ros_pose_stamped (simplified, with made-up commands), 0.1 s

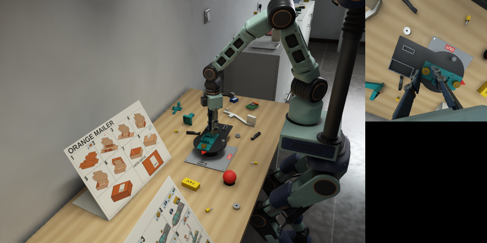R 403 123 101, 0 -1 -100, -66 75 0, 32. Base. Camera -34 1289 865, 39 -77 -50, -90 -43 -4
pose: {position: {x: 0.4034, y: 0.1231, z: 0.1009}, orientation: {x: 0.353, y: -0.936, z: 0.003, w: 0.001}}
gripper: {position: 0.0325}
base: {forward: 0.0000, left: 0.0000, turn_left: 0.000}

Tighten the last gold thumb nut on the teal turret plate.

pose: {position: {x: 0.4031, y: 0.1231, z: 0.1029}, orientation: {x: 0.576, y: -0.818, z: -0.002, w: 0.004}}
